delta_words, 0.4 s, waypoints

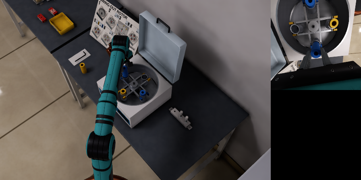R -142 1486 1037, 0 100 0, -70 0 -71, 32. Base. Camera 1709, -4 86 51, 100 5 0

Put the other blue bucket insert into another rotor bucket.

R down 47 tipaway 0 close 31 B500500500
